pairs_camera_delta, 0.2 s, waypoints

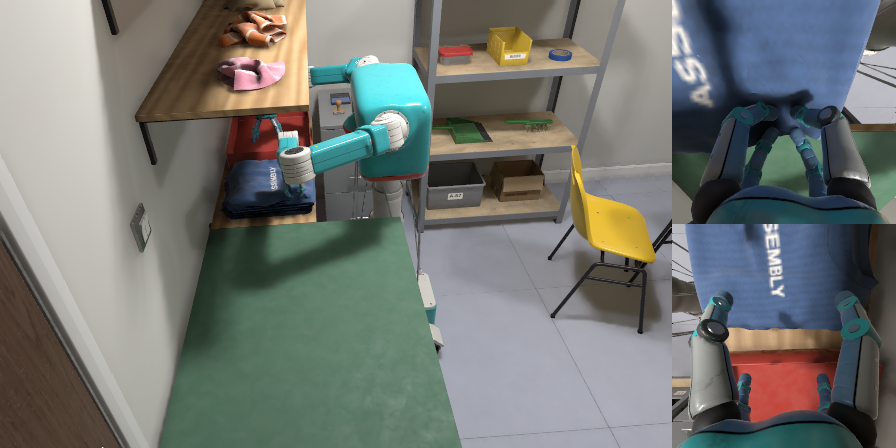R -271 -344 2006, 6 95 29, -72 -16 67, 126, tips 0 -72 123, 72 0 123, 0 72 123, -72 0 123. L -152 -115 1860, 5 79 61, 67 -48 57, 23, tips 0 18 123, 18 0 123, 0 -18 123, -18 0 123. Base. Camera 1112, -4 -79 -61

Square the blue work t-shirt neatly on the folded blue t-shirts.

R: position x=+0 y=+1 z=+0 thumb thumb_x=+0 thumb_y=+1 thumb_z=+0 index index_x=+0 index_y=+0 index_z=+0 middle middle_x=+0 middle_y=+0 middle_z=+0 ring ring_x=+0 ring_y=+0 ring_z=+0 | L: position x=+0 y=+3 z=+2 rotation rx=+0.0 ry=+0.1 rz=-0.1 grip=+3 thumb thumb_x=+0 thumb_y=+0 thumb_z=+0 index index_x=+1 index_y=+0 index_z=+0 middle middle_x=+0 middle_y=-2 middle_z=+1 ring ring_x=-2 ring_y=+0 ring_z=+0
